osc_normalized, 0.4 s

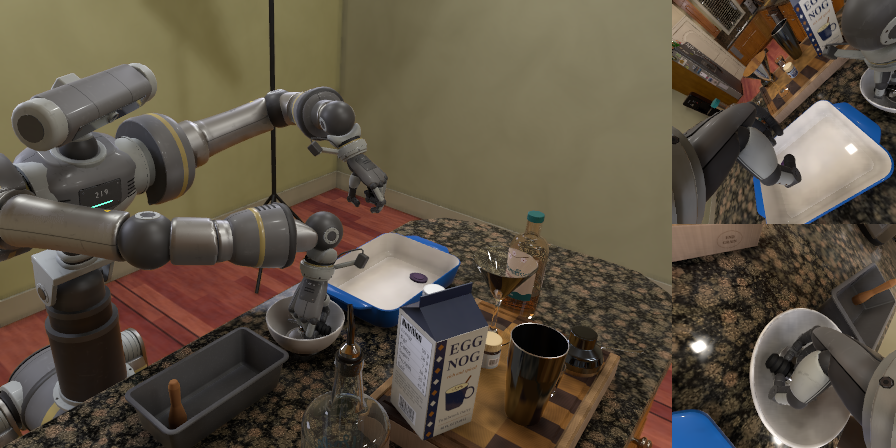R 620 180 32, -8 33 -94, 21 -91 -34, 11, tips 14 23 90, 15 56 91, 5 37 55, -8 35 49, -18 34 45. L 569 385 202, 0 0 -100, -100 4 0, 19, tips 13 -18 90, 14 -61 92, 5 -37 62, -8 -33 55, -18 -33 50. Camera 1203 -535 718, -55 71 -44, 78 62 3

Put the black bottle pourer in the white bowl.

[0.000, 0.000, 0.000, 0.000, 0.000, 0.000, 0.73, -0.001, -0.024, 0.007, 0.000, 0.014, 0.012, 0.000, -0.001, 0.002, 0.000, 0.000, 0.000, 0.000, 0.000, 0.000, 0.000, 0.000, 0.000, 0.000, 0.000, 0.000, 0.53, 0.000, 0.000, 0.000, 0.000, 0.000, 0.000, 0.000, 0.000, 0.000, 0.000, 0.000, 0.000, 0.000, 0.000, 0.000]
